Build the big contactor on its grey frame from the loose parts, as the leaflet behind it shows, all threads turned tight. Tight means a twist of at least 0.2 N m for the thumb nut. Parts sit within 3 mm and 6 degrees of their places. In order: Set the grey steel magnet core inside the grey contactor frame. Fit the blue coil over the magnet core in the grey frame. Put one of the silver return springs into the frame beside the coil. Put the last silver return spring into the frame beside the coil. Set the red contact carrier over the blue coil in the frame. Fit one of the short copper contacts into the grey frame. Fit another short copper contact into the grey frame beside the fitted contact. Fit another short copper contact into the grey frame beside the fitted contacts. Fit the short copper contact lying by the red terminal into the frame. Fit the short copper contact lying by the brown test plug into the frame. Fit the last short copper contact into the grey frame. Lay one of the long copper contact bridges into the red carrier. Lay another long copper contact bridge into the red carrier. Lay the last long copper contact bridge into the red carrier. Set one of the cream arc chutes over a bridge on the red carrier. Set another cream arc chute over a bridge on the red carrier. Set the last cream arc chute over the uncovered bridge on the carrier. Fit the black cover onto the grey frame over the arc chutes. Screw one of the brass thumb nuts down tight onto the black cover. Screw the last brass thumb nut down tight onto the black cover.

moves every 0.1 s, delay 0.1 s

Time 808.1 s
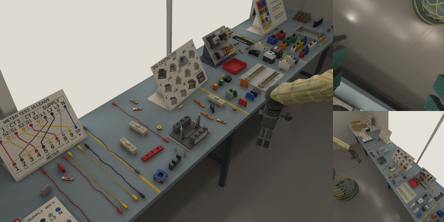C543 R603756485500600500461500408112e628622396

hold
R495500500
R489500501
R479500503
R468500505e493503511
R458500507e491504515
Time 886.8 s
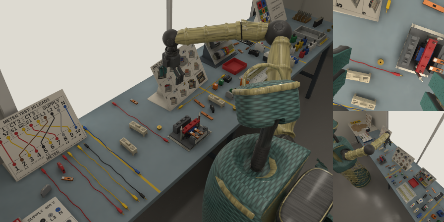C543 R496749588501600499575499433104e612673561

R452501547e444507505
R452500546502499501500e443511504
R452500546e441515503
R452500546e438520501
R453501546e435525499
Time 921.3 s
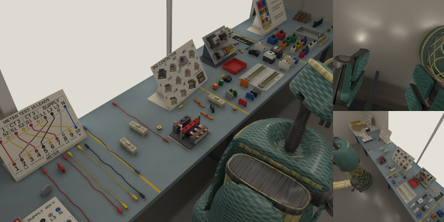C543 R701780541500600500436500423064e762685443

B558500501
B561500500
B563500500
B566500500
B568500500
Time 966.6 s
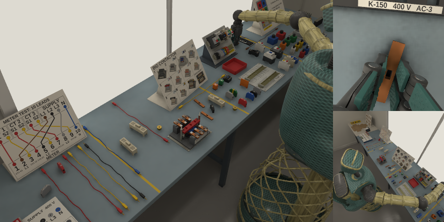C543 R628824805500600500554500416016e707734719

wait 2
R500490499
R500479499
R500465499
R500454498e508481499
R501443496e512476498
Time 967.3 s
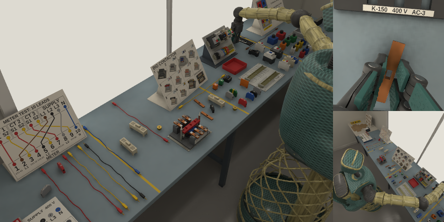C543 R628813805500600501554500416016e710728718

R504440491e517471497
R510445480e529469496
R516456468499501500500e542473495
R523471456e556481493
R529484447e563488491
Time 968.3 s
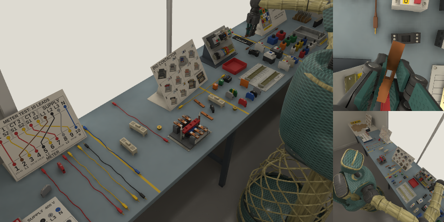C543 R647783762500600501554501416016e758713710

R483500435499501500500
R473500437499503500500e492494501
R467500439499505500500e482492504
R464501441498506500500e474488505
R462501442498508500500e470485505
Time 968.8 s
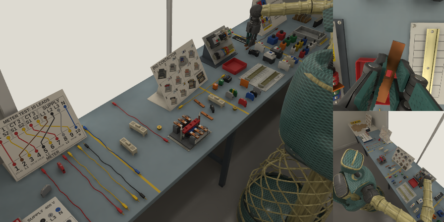C543 R636783729500600501549501413016e753708710

R462501442499509500500e465485505
R462501442500511500500e461484504
R462500442499512501500e459485503
R461500442499513501500e454483501
R462501443499515500500e450482499
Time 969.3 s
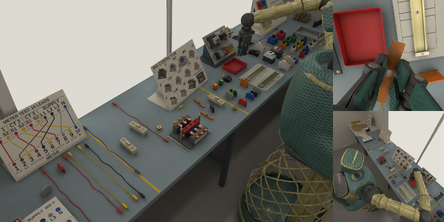C543 R617783698500600501531501405016e732699712

R462501442499516500500e448483497
R463501442499517501500e447483494
R463501442499517501500e444483491
R463501442499517500500e442484488
R462501442499517500500e441485485
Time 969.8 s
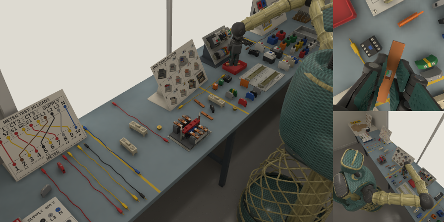C543 R598784667500600500501500400016e702689708

R461501443500517501500e440486481
R462501443500517501500e440487478
R463501442499517501500e441488474
R462501442499517501500e442489471
R462501442499516500500e443491468
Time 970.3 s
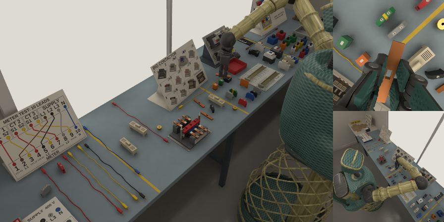C543 R578784636500600501469501405016e670681694

R462501442499516500500e444492465
R462500442499515501500e446494462
R462500442500513501500e449495460
R463501442499512501500e451498458
R463501442499511501500e453500457
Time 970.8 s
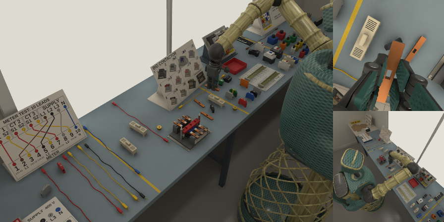C543 R559785606501600501445501417016e641678673

R463501442499509501500e455503455
R462501442500507501500e457506454
R462501442500506501500e459508452
R463501443499505501500e462509452
R465502445499503501500e465512453
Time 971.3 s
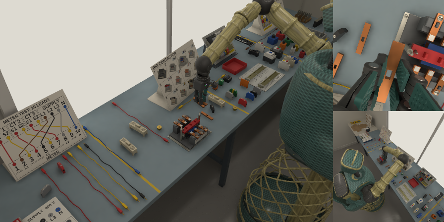C543 R539785575501600501433501426016e619681648

R467504448499502501500e468515455
R471511455e472518460
R477518464e477519467
R486523477e483518478
R493525489e489515488
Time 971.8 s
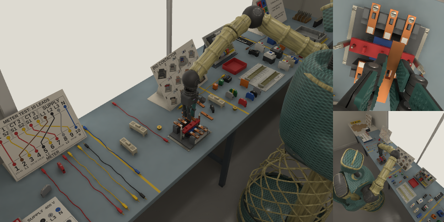C543 R524791551501600500431501427016e605690629

R497520496e493512495
R500513498500500500500e496508498
R500507499
R500502500
hold
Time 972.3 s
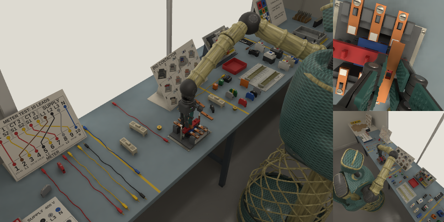C543 R523799549500600500431500427016e603694627

hold
hold
hold
R501500500
hold
hold
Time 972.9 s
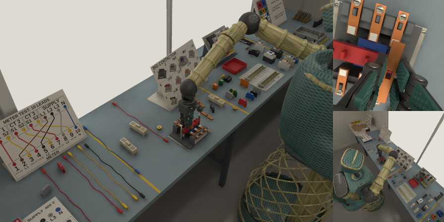C543 R523799549500600500431500427016e603694627

hold
R500506500
R501511500
R501511500
R500509500e498506501
R500509500e497511504
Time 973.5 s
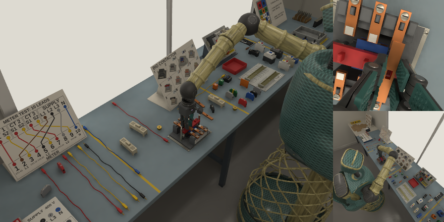C543 R524803550500600500431500427016e602696627

R500509500e497513505
R500505500e498508503
hold
hold
hold
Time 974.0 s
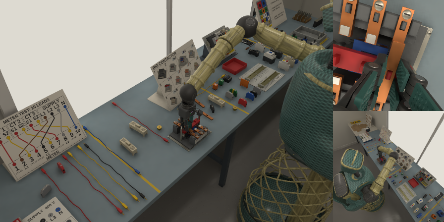C543 R524806550500600500431500427016e602699628

R500500500500500500510
R500500500500500500507
hold
hold
hold
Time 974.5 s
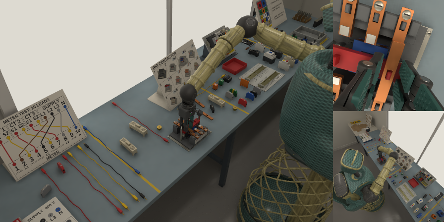C543 R523806550500600500431500427026e601699628

hold
R500500500500500500497
hold
hold
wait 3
R500493500
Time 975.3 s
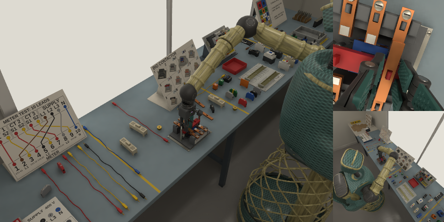C543 R523806550500600500431500427023e601699628

R500484500
R501474500e506487503
R501468500e507485504
R503469503e509484506
R507475507500500500540e511484510
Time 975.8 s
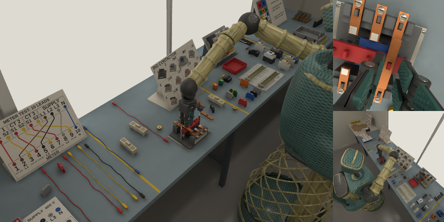C543 R524794550500600500431500427023e605692630

R517481517500501500540e516483520
R527485528500501500540e522481530
R535491537500501500540e527481538
R540497542500502500528e531483542
R543502544e533486543
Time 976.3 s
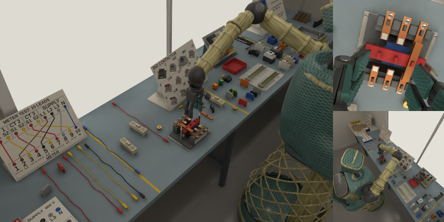C543 R537786564499600500430500429069e617682647

R542506543500501499500e533489541
R539512540e529494535
R534517535500501499500e525498530
R527523528500502499500e517503522
R519525520500502499500e508506514
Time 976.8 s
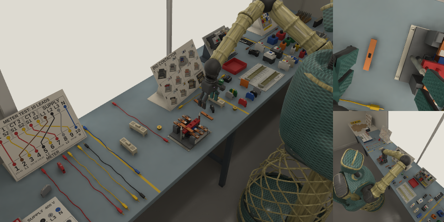C543 R557792585499600500428499430090e632679665

R512526511e500509508
R506523506500501499500e496509503
R503518502e495508500
R501511501e496506499
R500505500e498503499
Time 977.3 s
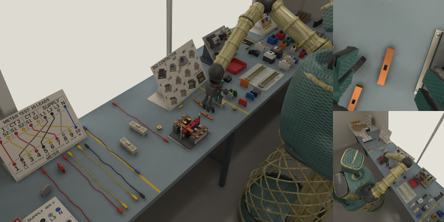C543 R562804590500600500427500432090e631683667

Re499501499
hold
hold
R497505503500500500460
R493510506501500500460
